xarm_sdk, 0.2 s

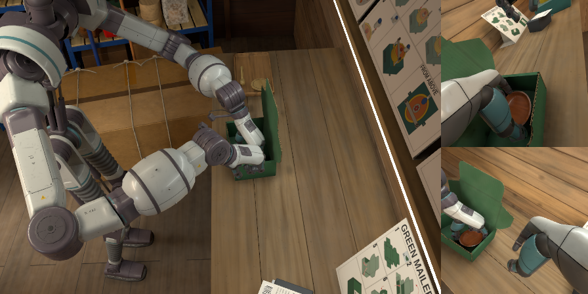R 649 -260 188, -5 16 -99, 95 33 0, 12, tips 21 35 153, 23 81 154, 8 54 93. L 657 -60 35, 0 -1 -100, -76 65 0, 59, tips 21 -4 153, 22 -112 155, 9 -55 79. Base. Camera 693 -1173 1278, -9 68 -73, 100 7 -5
right.set_servo_cartesian([649.1, -260.3, 187.6, 179.9, -9.7, 109.0])
right.set_gripper_position(84)
right.move_thumb(21.3, 35.3, 153.0)
right.move_index(23.3, 80.8, 154.4)
right.move_middle(8.5, 54.0, 93.0)
left.set_servo_cartesian([656.9, -59.6, 34.7, -180.0, -0.4, -130.6])
left.set_gripper_position(424)
left.move_thumb(21.4, -4.0, 153.3)
left.move_index(21.6, -112.3, 154.8)
left.move_middle(8.6, -55.1, 79.3)
base.move(0.0, 0.0, 0.0)

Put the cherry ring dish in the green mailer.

right.set_servo_cartesian([649.0, -260.4, 187.5, 179.9, -9.7, 109.0])
right.set_gripper_position(80)
right.move_thumb(21.2, 35.6, 152.4)
right.move_index(23.2, 80.1, 154.6)
right.move_middle(8.5, 54.1, 93.5)
left.set_servo_cartesian([656.9, -59.8, 21.0, -179.8, -0.3, -130.6])
left.set_gripper_position(317)
left.move_thumb(21.6, -15.9, 153.6)
left.move_index(22.3, -100.7, 155.6)
left.move_middle(8.6, -55.1, 79.2)
base.move(-0.1, -0.1, 0.0)
